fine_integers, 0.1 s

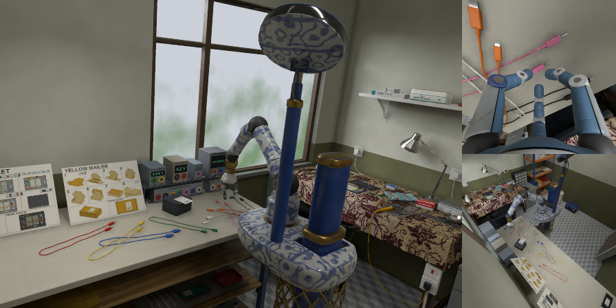R 581 -104 58, 6 0 -100, 39 -92 3, 24, tips 0 -20 147, 17 10 147, -17 10 147. Base. Camera -873 1087 818, 75 -61 -26, -61 -79 9
58053,-10386,5767,30638,6163,836,2436,0,-2020,14680,1744,1014,14680,-1746,1008,14680,0,0,0

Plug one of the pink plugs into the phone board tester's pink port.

58073,-10481,5242,30635,6164,846,2446,0,-2026,14679,1724,966,14703,-1724,965,14702,3,-10,-3
